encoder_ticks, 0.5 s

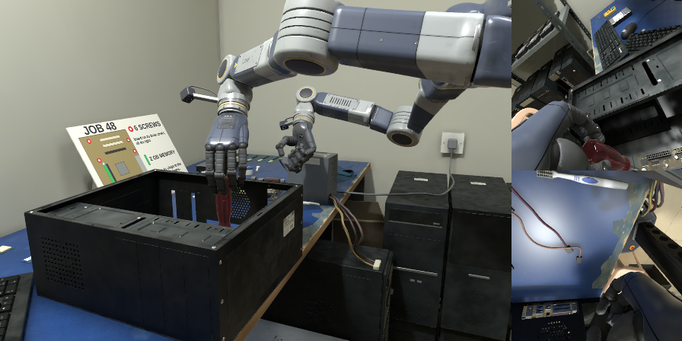R joints 73 58 -61 69 96 -104 132, 480 -353 171, 50 83 -24, -52 6 -85, 8, tips 18 31 106, 18 63 108, 7 44 74, -10 40 66, -21 39 59. L joints -15 96 -110 40 87 -112 141, 553 19 201, 0 1 -100, 3 -100 -1, 22, tips 16 -30 124, 22 -65 125, 5 -68 125, -12 -59 120, -28 -65 109. Torso joints 663. Base. Camera 341 743 411, 19 -95 -24, -98 -19 -2
2875,2712,1353,2829,3136,860,3547,8,18,31,106,18,63,108,7,44,74,-10,40,66,-21,39,59,1878,3137,793,2503,3036,775,3657,22,16,-30,124,22,-65,125,5,-68,125,-12,-59,120,-28,-65,109,663,0,0,2048

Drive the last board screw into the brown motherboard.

2875,2712,1353,2828,3136,860,3546,8,18,31,106,18,63,108,7,44,74,-10,40,66,-21,39,59,1862,3119,775,2460,3058,776,3678,7,19,-67,107,20,-47,118,5,-49,116,-12,-58,120,-28,-66,109,662,0,0,2048
